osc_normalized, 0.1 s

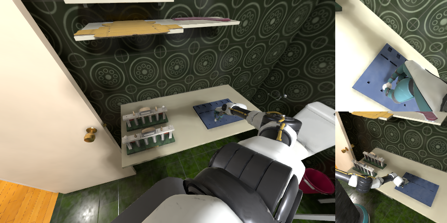R 274 -727 78, 0 0 -100, 94 -35 0, 5, tips 15 32 124, 16 60 125, 7 44 69, -10 40 61, -21 40 55. Base. Head -38 46. Camera 52 -58 764, 55 -43 -72, -62 -79 0

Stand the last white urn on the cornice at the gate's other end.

[0.078, 0.106, 0.049, 0.000, -0.001, 0.025, 1.00, 0.000, 0.000, 0.000, 0.000, 0.000, 0.000, 0.000, 0.000, 0.000, 0.000, 0.000, 0.000, -0.002, 0.003, -0.008, 0.000, 0.000, 0.000, 0.000, 0.000]
